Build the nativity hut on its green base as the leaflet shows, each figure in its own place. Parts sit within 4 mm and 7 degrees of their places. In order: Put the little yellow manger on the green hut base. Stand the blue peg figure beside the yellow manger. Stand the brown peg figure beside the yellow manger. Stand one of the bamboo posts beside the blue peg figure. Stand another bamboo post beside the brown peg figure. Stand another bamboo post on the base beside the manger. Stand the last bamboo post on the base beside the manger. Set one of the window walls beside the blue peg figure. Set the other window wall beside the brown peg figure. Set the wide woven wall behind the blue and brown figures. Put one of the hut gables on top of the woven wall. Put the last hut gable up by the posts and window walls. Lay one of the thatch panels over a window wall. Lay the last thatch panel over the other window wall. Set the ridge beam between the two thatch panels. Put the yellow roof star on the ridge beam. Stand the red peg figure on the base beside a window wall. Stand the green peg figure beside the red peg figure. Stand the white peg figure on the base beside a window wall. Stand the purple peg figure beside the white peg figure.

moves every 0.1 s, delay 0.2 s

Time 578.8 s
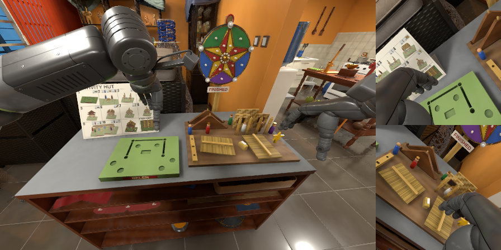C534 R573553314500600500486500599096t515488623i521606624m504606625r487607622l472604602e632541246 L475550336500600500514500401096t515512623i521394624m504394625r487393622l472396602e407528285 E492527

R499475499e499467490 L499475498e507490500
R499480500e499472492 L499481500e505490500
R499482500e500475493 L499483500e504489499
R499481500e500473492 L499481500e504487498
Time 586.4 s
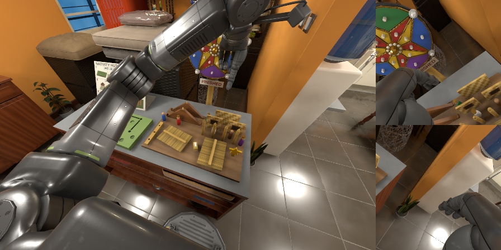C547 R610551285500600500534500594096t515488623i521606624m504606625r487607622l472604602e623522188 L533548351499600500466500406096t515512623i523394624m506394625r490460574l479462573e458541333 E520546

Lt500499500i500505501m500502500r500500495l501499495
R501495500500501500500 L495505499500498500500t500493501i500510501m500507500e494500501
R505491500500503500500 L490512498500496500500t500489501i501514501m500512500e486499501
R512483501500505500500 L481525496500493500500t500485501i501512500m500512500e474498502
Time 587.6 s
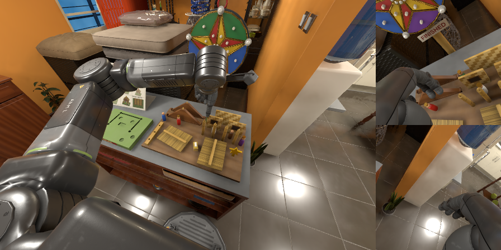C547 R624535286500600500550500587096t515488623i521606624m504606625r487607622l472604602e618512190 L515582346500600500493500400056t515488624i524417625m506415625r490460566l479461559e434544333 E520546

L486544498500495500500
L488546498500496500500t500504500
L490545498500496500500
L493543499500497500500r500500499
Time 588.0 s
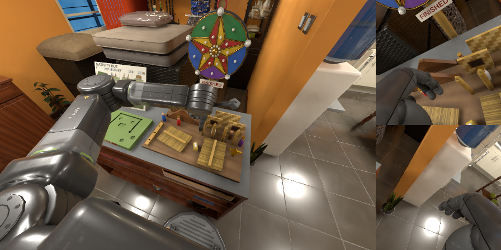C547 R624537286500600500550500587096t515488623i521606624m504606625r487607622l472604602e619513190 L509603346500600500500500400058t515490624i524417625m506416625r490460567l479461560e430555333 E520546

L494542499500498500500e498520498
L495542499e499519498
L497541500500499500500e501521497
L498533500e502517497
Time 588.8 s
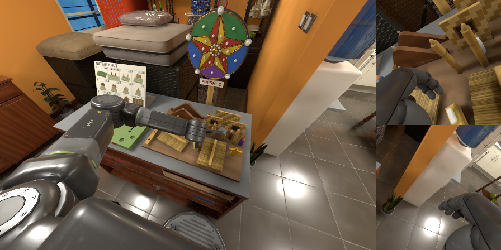C547 R624536286500600500550500587096t515488623i521606624m504606625r487607622l472604602e619512190 L507631345500600500504500400058t515490624i524416625m506416625r490460566l479461560e430569331 E520546

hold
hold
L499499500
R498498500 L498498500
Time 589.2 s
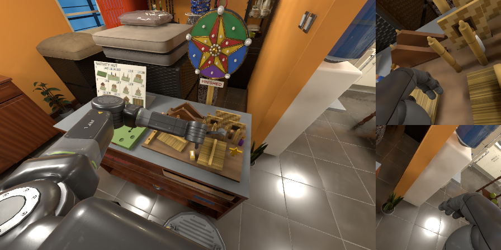C547 R624536286500600500550500587096t515488623i521606624m504606625r487607622l472604602e619512190 L507631345500600500504500400058t515490624i524416625m506416625r490460566l479461560e430569331 E520546

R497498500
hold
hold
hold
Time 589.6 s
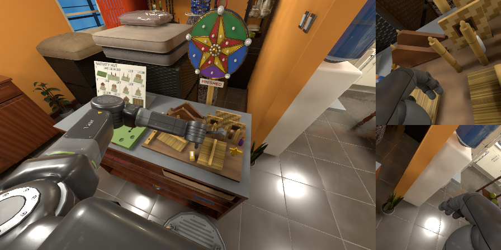C547 R623536286500600500550500587096t515488623i521606624m504606625r487607622l472604602e618512190 L506631345500600500504500400058t515490624i524416625m506416625r490460566l479461560e430569331 E520546

L497498494
L495497486
L491498474
L489502466
L490513471
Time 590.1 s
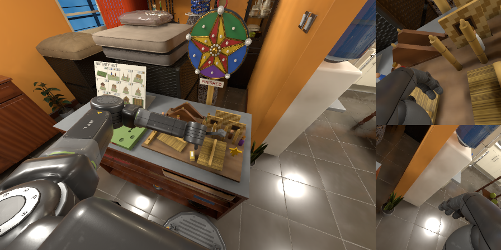C547 R623536286500600500550500587096t515488623i521606624m504606625r487607622l472604602e618512190 L505630341500600500504500400059t515490624i524416625m506416625r490460566l479461560e429570331 E520546

L493523481e501513497
L496524491e501511497
L498518497e501508498
L499510500500500499500
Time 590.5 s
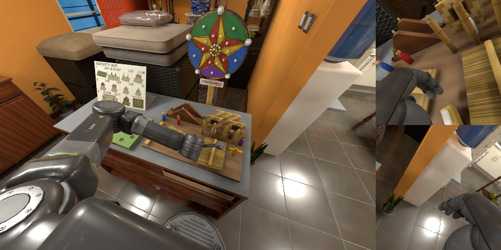C547 R623536286500600500550500587096t515488623i521606624m504606625r487607622l472604602e619512190 L502636331500600500504500400059t515490624i524416625m506416625r490460566l479461560e429575330 E520546

hold
hold
hold
hold
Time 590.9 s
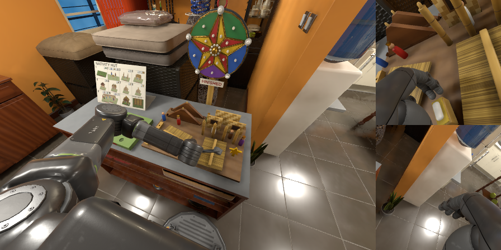C547 R623535286500600500550500587096t515488623i521606624m504606625r487607622l472604602e618512190 L502640331501600500504500400059t515490624i524416625m506416625r490460566l479461560e429576329 E520546

Lt500495500i500505500m500505500
hold
Lt500495500i500505500m500505500
Lt500496500i500505500m500505500
Lt500496500i500505500m500505500
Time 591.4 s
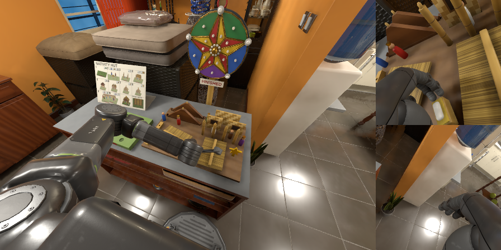C547 R623536286500600500550500587096t515488623i521606624m504606625r487607622l472604602e618512190 L502640331501600500504500400049t515485625i524421625m506421625r490460566l479461560e429576329 E520546

Lt500496500i500505500m500505500
Lt500496500i500505500m500505500
Lt500499500i500501500m500501500
Lt500493499i500502500m500502499r500500499l500500499
Lt501486497i499505499m500505498r500500497l501500497
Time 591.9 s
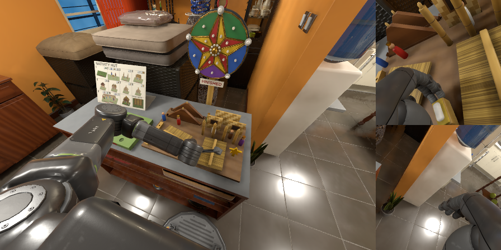C547 R623536286500600500550500587096t515488623i521606624m504606625r487607622l472604602e618512190 L502640331501600500504500400041t515483625i524427626m506427626r490460566l479461560e429576329 E520546

Lt501483497i499507499m500507498
Lt501485497i499508498r500500497l501499497
L499495500t501484497i499510498m500509498r500500497
L498488501500499500500i499509498r500500497l500500498
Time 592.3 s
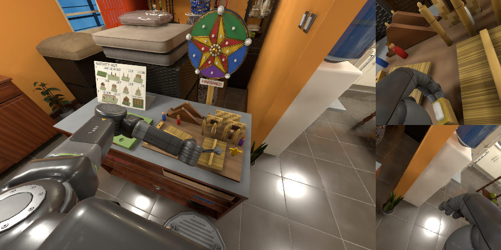C547 R623536286500600500550500587096t515488623i521606624m504606625r487607622l472604602e618512190 L502640331501600500504500400039t515481624i524427626m507426625r490460563l479460557e429576329 E520546

L490482506500497500500r500500497l500500498
L475480513500493500500
L460484519500489500500r500499497l500499498e465485493
L451490524500486500500e459485489
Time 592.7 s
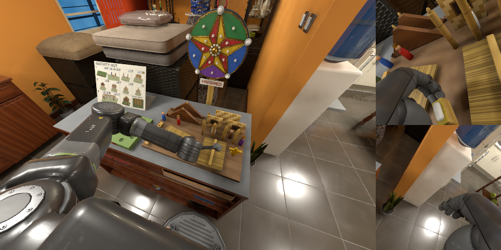C547 R623536286500600500550500587096t515488623i521606624m504606625r487607622l472604602e618512190 L498634333501600500508500400039t515481624i524427625m507427625r490460559l479460554e424573329 E520546

L449496526500485500500e459487486
L448498526500484500500r500499499l500499498e460489483
L449498526500485500500e463489481
L449498526500485500500e465489480
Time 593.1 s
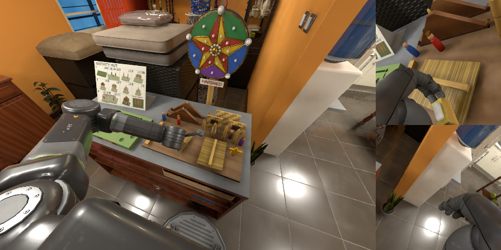C547 R623535286500600500550500587096t515488623i521606624m504606625r487607622l472604602e619512190 L478632343501600500529500404039t515481624i524427625m507427625r490459557l478459552e408567323 E520546

L449498526500485500500r499499499
L449498526500485501500
L449498526500485501500
L450498526500485500500
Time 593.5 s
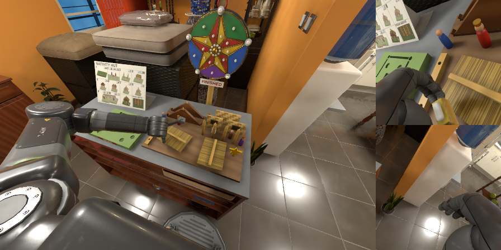C547 R623536286500600500550500587096t515488623i521606624m504606625r487607622l472604602e619512190 L457631354500600500549500413039t515481624i524427625m507427625r490458556l478458551e394564315 E520546

L449498526500485500500
L450498525500485500500e485491486
L449498526501485500500e489492489
L449497526501485500500e491493491
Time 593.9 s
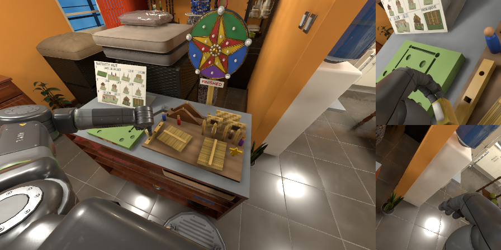C547 R623536286500600500550500587096t515488623i521606624m504606625r487607622l472604602e619512190 L436631364501600500566499425039t515481624i524427625m507427625r490458556l478458551e386561308 E520546

L449498526500485501500
L450497526500484501500
L450498526500485500500
L450498525500485500500
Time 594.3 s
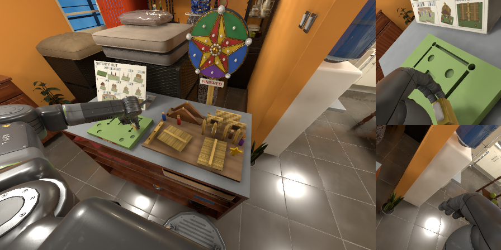C547 R623535286500600500550500587096t515488623i521606624m504606625r487607622l472604602e619512190 L416629375500600500581500441039t515481624i524427625m507427625r490458556l478458551e384558305 E520546

L451500525501485500500
L454504524501486501500
L466509518500490501500
L483515509
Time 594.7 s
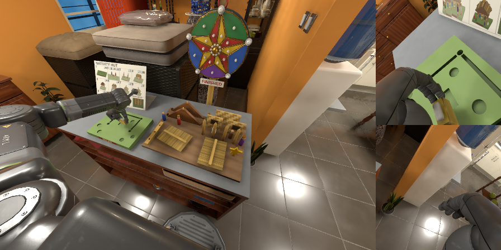C547 R623535286500600500550500587096t515488623i521606624m504606625r487607622l472604602e619512190 L395630385500600500591500459039t515481624i524427625m507427625r490458556l478458551e385559306 E520546

L496514502
L500507500501500500500
hold
hold
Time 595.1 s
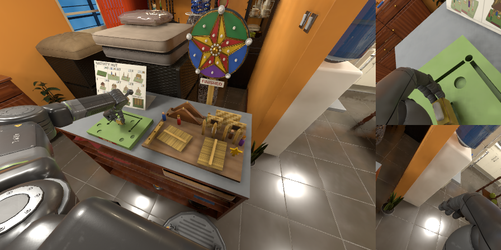C547 R623535286500600500550500587096t515488623i521606624m504606625r487607622l472604602e619512190 L391635387500600500593500463039t515481624i524427625m507427625r490458556l478458551e387561308 E520546

hold
L501499500
hold
L502499500
L503499500
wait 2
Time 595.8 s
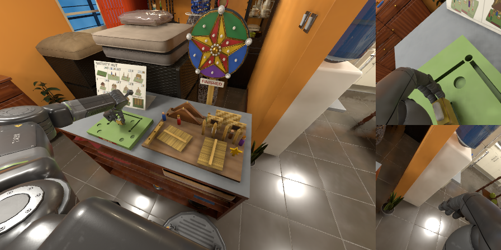C547 R623535286500600500550500587096t515488623i521606624m504606625r487607622l472604602e619512190 L391635387500600500593500463039t515481624i524427625m507427625r490458556l478458551e387561308 E520546

hold
L500500500498499501500
L501502500495499504500e510499510
L502503501495499504500
L502502501497500502500
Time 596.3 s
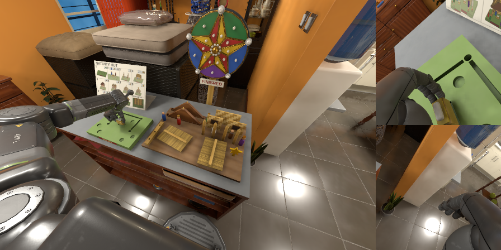C547 R623535286500600500550500587096t515488623i521606624m504606625r487607622l472604602e619512190 L391636387499600499593500464039t515481624i524427625m507427625r490458556l478458551e389562310 E520546

L500503500
hold
L499501499
L499501499
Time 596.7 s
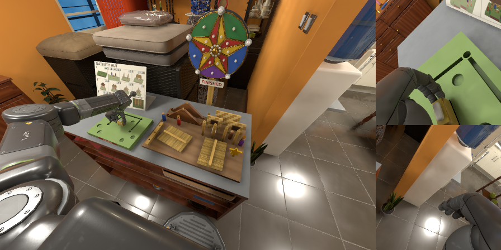C547 R623536286500600500550500587096t515488623i521606624m504606625r487607622l472604602e619512190 L391638388497600495593501464039t515481624i524427625m507427625r490458556l478458551e390562311 E520546

L500501499
L501502500
L501503500
L500503500
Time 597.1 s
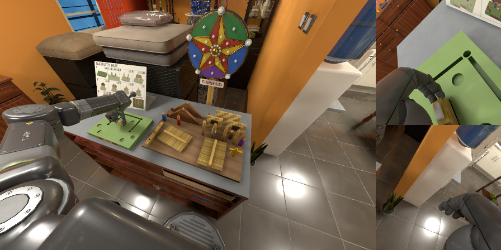C547 R623536286500600500550500587096t515488623i521606624m504606625r487607622l472604602e619512190 L391638387497600495593501464039t515481624i524427625m507427625r490458556l478458551e390563311 E520546

L500502500
L500502500
Lt502483497i500508499m499509497r500499500
hold
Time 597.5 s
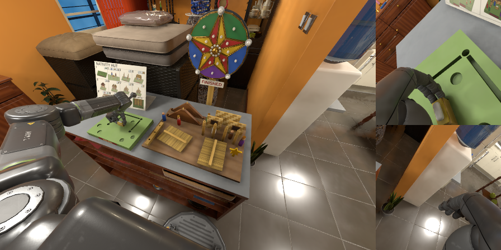C547 R623536286500600500550500587096t515488623i521606624m504606625r487607622l472604602e619512190 L391640387497600495593501464039t515481624i524427625m507427625r490458556l478458551e391563311 E520546

hold
Lt501488498i499506499m499507498
Lt500496500i500502500m500502500
Lt500501500i500499500m500499500
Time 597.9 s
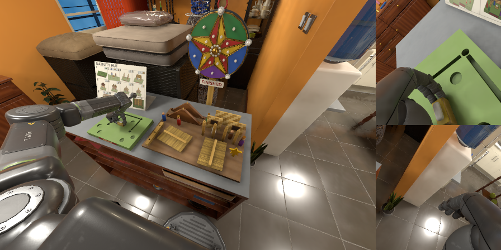C547 R623536286500600500550500587096t515488623i521606624m504606625r487607622l472604602e619512190 L391640388497600495593501464039t515481624i524427625m506427625r490457556l478458551e391563312 E520546

Lt500501500i500498500m500499500
Lt500501500i500498500m500498500
Lt500502500i500498500m500498500
Lt500505500i500494500m500494500r500501501l500501501
